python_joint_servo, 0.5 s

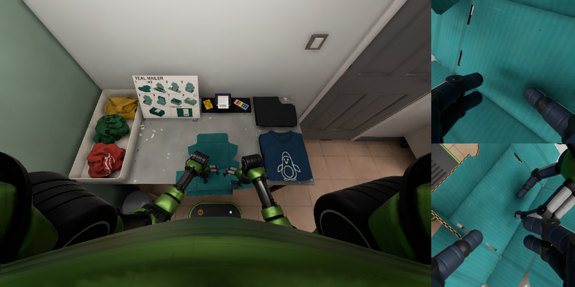R joints -14 -19 103 6 -99 -41, 306 -80 117, 13 55 -82, 60 61 51, 44, tips 0 -32 146, 12 30 146, -12 30 146. L joints -27 -6 78 -2 -83 -48, 348 18 35, 3 -52 -85, -29 81 -51, 45, tips 0 31 146, 12 -30 147, -12 -30 147. Torso joints 838. Base. Head 0 65. Camera 91 -1 1022, 43 0 -90, 0 -100 0
right.servo_j([-0.250, -0.339, 1.793, 0.102, -1.728, -0.713])
right.gripper.move(0.044)
right.move_thumb(0.000, -0.032, 0.146)
right.move_index(0.012, 0.030, 0.146)
right.move_middle(-0.012, 0.030, 0.146)
left.servo_j([-0.468, -0.098, 1.353, -0.033, -1.452, -0.836])
left.gripper.move(0.045)
left.move_thumb(0.000, 0.031, 0.146)
left.move_index(0.012, -0.030, 0.147)
left.move_middle(-0.012, -0.030, 0.147)
torso.move(0.838)
base.move(0.000, 0.000, 0.000)
head.move(0.002, 1.131)

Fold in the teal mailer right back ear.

right.servo_j([0.154, -0.114, 1.450, 0.199, -1.345, -1.691])
right.move_thumb(0.000, -0.031, 0.146)
right.move_index(0.012, 0.030, 0.147)
right.move_middle(-0.012, 0.030, 0.147)
left.servo_j([-0.465, -0.100, 1.333, -0.029, -1.433, -0.840])
left.gripper.move(0.066)
left.move_thumb(0.000, 0.052, 0.146)
left.move_index(0.012, -0.031, 0.147)
left.move_middle(-0.012, -0.031, 0.147)
head.move(0.001, 1.128)
